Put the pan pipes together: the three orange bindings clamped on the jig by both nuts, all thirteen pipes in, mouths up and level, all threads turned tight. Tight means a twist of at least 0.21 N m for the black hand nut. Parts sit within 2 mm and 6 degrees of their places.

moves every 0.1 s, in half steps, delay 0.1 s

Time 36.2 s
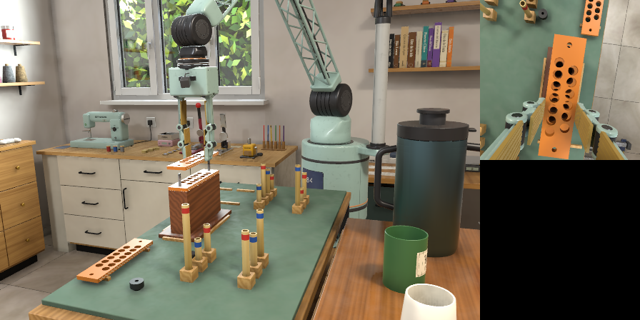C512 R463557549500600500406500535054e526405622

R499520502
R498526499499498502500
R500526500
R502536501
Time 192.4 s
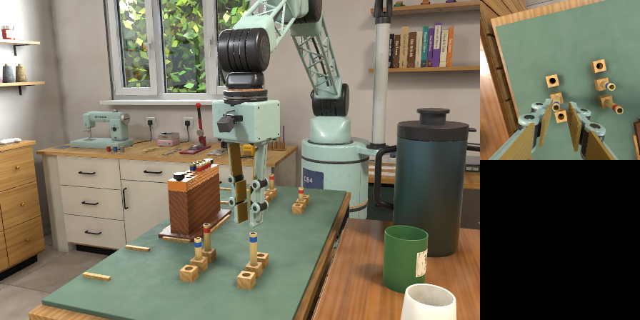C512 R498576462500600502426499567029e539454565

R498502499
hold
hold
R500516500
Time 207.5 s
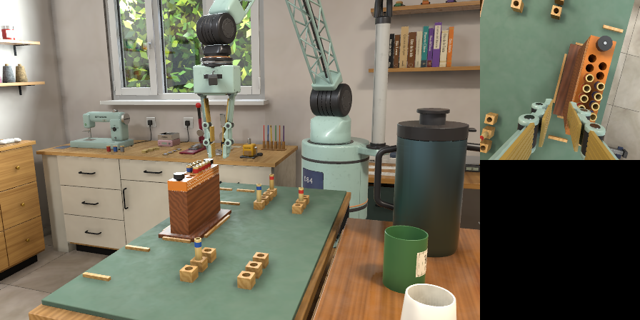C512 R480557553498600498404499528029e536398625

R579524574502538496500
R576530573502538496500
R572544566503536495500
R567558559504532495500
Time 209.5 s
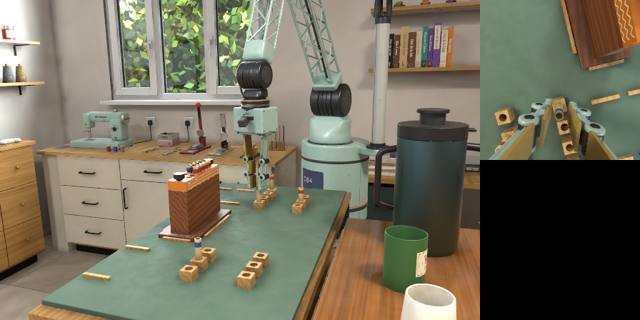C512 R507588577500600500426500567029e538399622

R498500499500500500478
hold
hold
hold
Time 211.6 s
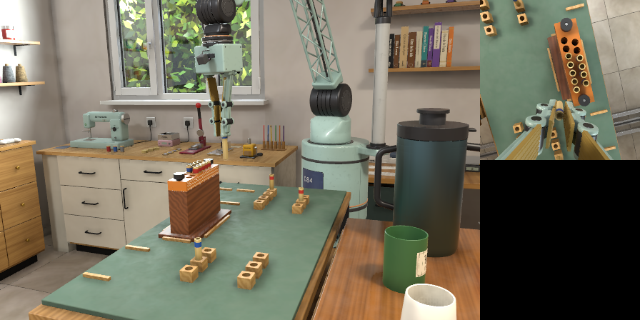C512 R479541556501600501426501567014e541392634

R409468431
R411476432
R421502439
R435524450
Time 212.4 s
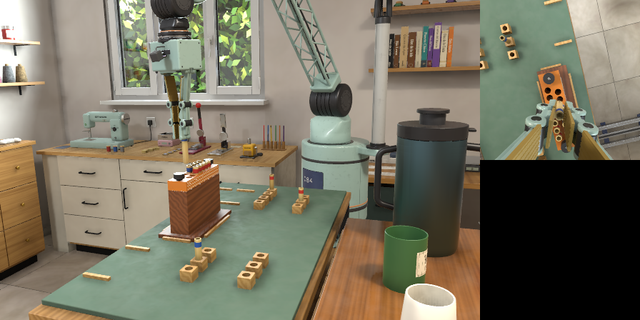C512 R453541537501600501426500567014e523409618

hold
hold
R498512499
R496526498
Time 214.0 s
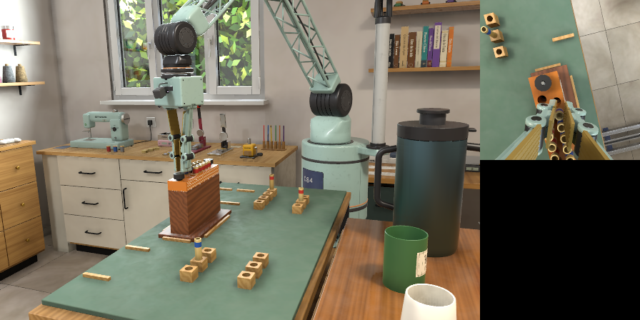C512 R453563537500600500426500567014e518416612

hold
R500502500500500500510
R500502500500500500507
hold
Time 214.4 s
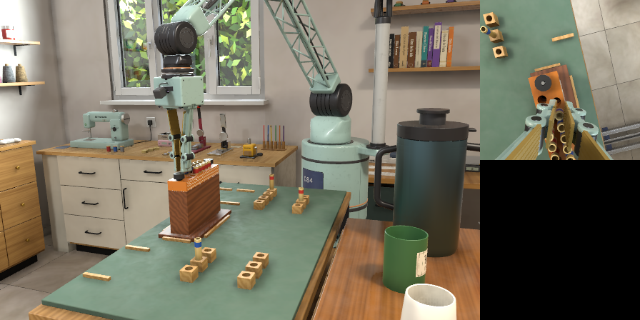C512 R453563537500600501426500567014e518416612

hold
R500496500
R500480500
R503462504
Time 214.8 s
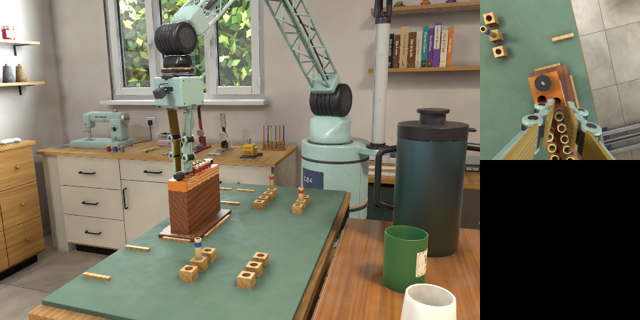C512 R453563537500600501426499567021e518416612

R514444516500496500500
R530440535500490500508
R552458557501484498500
R567482573503478499500
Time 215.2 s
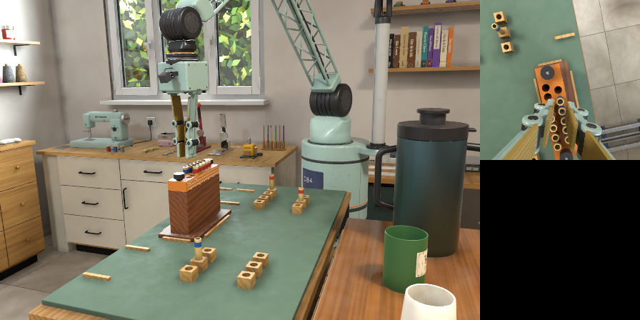C512 R457552541499600500423499564025e523409617

R574506581503476499500
R575516583504476497500
R575522583504476497500
R574526581504476497500
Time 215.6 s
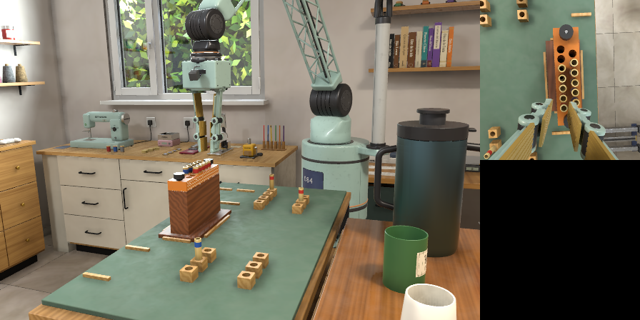C512 R472554558499600500414499550029e533398628

R576526582504476497500
R573526583504476495500
R574524581504476495500
R574524581504476495500
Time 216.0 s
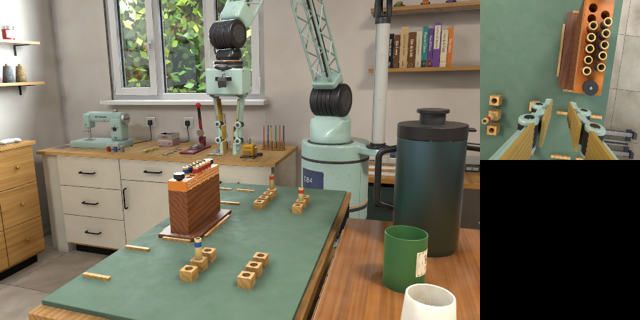C512 R488559574499600500406499534029e541391636

R576524582504476497500
R573526583504476497500
R573526583506476496500
R572528580504478495500
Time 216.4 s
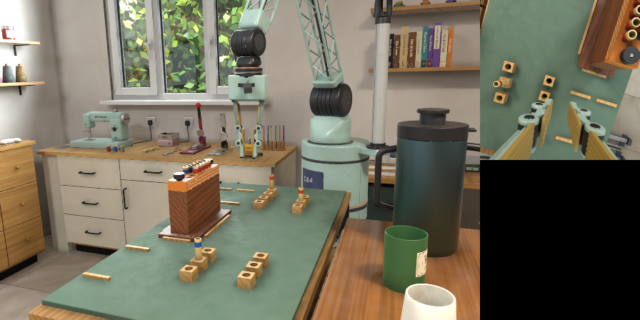C512 R503564591499600501402498517029e548386644

R571536577504478495500
R568544575504478497500
R555554560504482497500
R539560544504488497500
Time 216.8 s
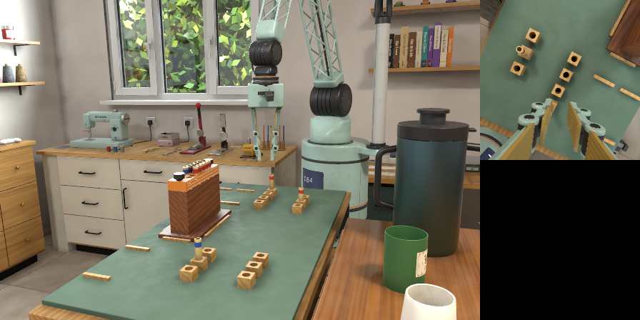C512 R517573607499600502400499501029e552383648

R522550524504494497500
R509534509
R503516504
hold
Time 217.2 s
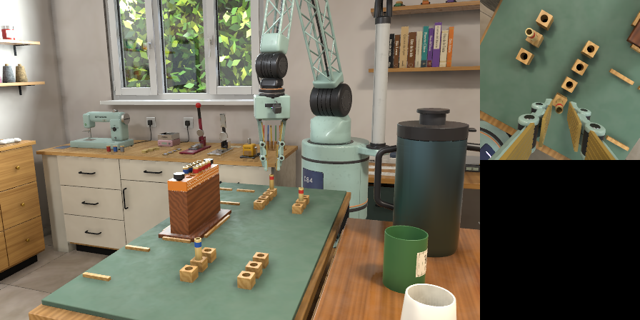C512 R522582611499600503400499497029e548386642

hold
hold
R500516500
R500532500
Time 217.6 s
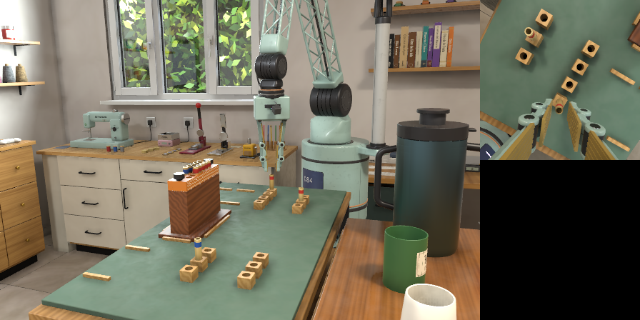C512 R521582611500600503400500497029e547387641

R500538500
R500528500
R502514501
hold
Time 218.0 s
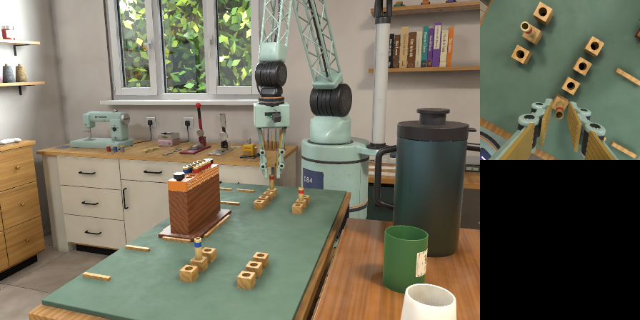C512 R522589612500600504400500497029e543391635

R500500500
R500500500500500500478
hold
hold
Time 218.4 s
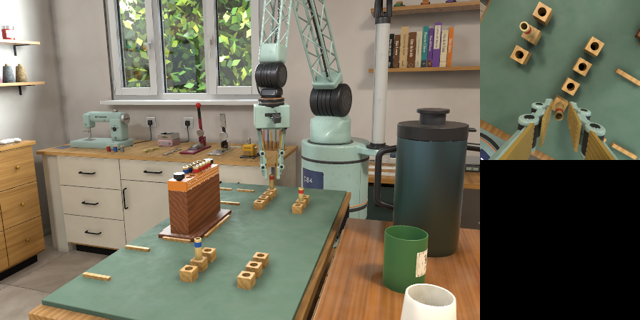C512 R522589611500600504400500497029e542391634

hold
hold
hold
R500496500
R500480500
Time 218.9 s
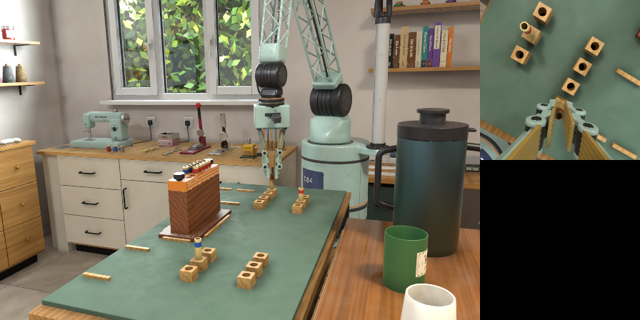C512 R522589611500600504400500497014e542391634

R498458499
R493426492
R486406480
R469404458
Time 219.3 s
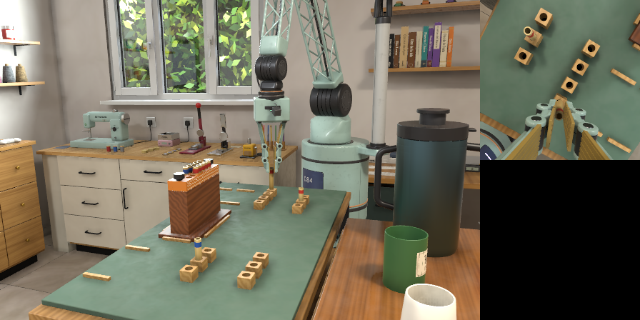C512 R521581611499600503400499497014e548386642

R453418437
R440438422
R435448415
R432456411
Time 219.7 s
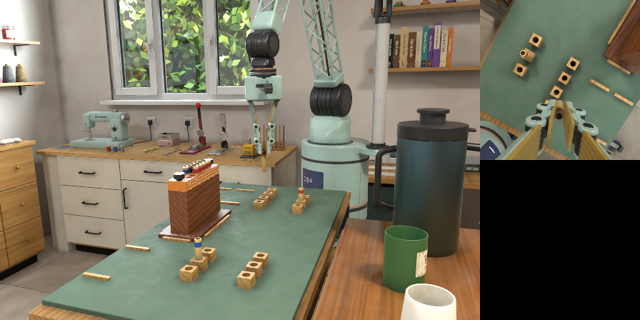C512 R513563600500600504400500497014e554382650

R431460408
R431462408
R431462408
R432460411
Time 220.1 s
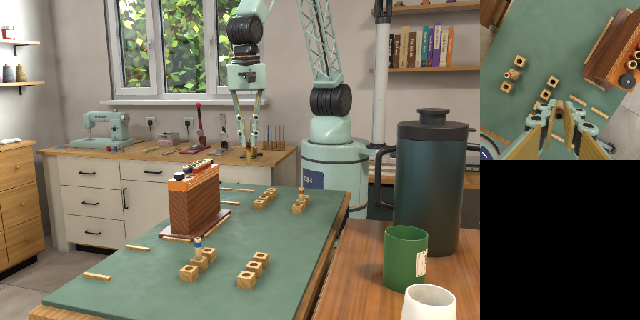C512 R499554582501600505400501497014e549386643

R431460408
R431462408
R431462408
R430462410
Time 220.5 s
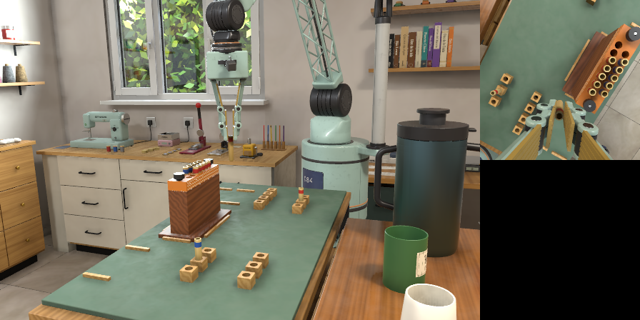C512 R485545563501600505400501497014e543391635

R430462410
R429468408
R431478408
R437502416
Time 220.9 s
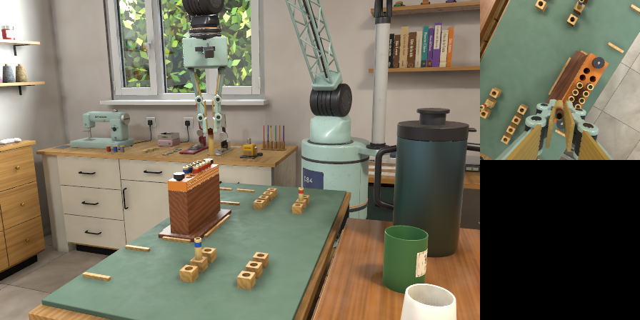C512 R471537545501600505400501497014e535399624

R448522432
R467534459
R486534482
R497522496
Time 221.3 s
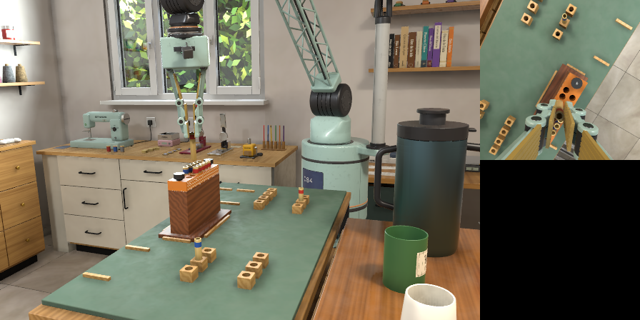C512 R461539532501600505400502497014e527410614

hold
hold
hold
R498518499
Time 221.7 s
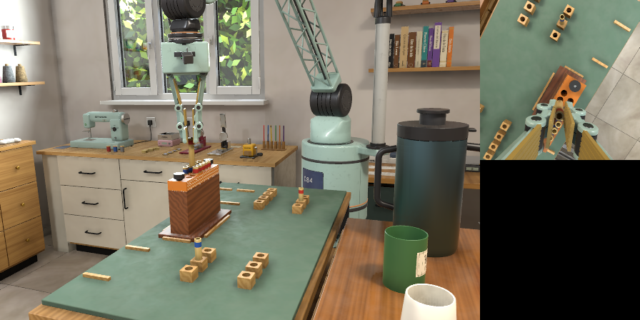C512 R460542531500600503400500497014e527409614

R496534500501500498500
R496550498
R500554500
R502564501
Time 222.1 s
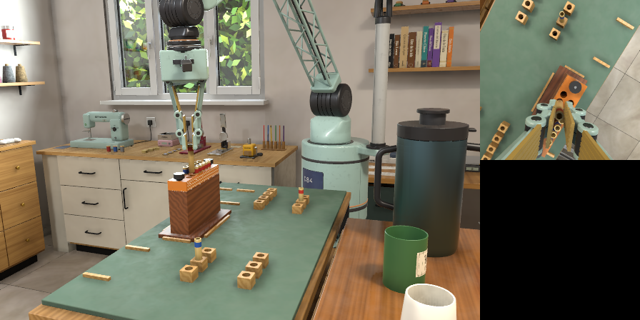C512 R460548531501600504400501497014e525412611

R500574500
R498564499
R500540500
R502516501
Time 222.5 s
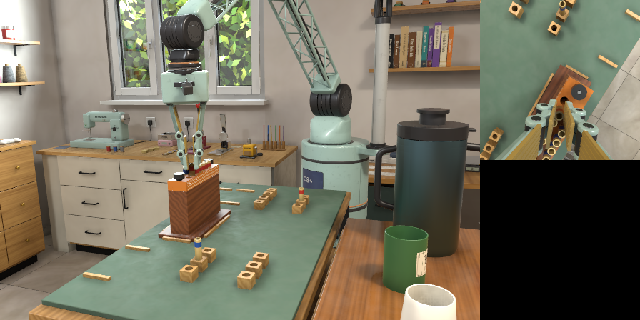C512 R460562531501600504400501497014e522417607

R500506500
hold
hold
hold
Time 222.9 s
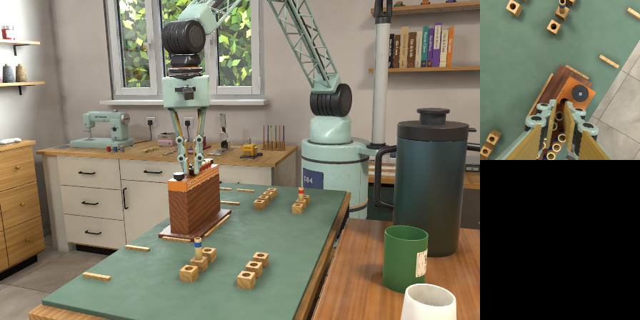C512 R460563531500600504400501497014e521417607

R500502500500500500510
R500502500500500500507
hold
hold
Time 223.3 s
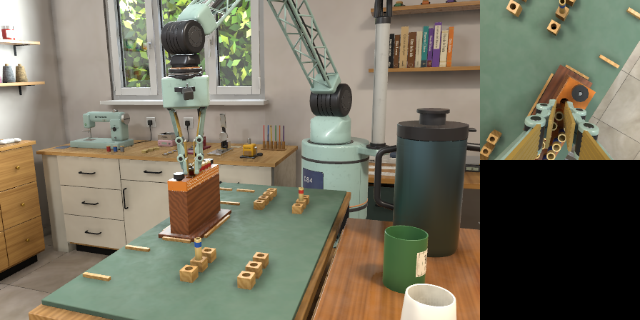C512 R460564531501600504400501497021e521417607

R500496500
R500482500
R500466496
R503456479499506502500
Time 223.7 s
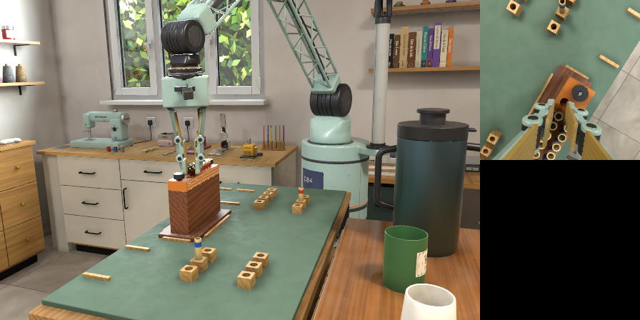C512 R460563531501600504400501497021e522417607

R506460456499516502508
R510480425500528500500
R510502402500536500500
R512522390499538502500
